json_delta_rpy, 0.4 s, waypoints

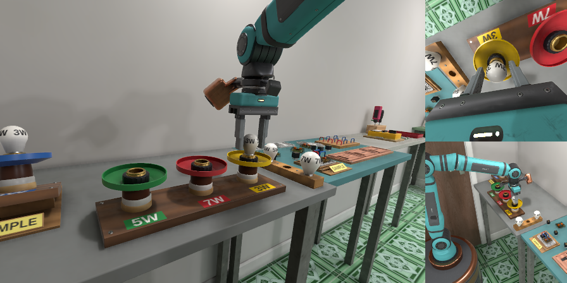R 620 -103 868, 0 0 -100, 6 100 0, 54. Camera 226 237 978, 84 -50 -21, -50 -87 5

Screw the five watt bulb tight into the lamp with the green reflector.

{"arm": {"position": {"x": 0.6, "y": 0.0, "z": 34.8}, "rotation": {"roll": -0.1, "pitch": 0.0, "yaw": 0.6}}}
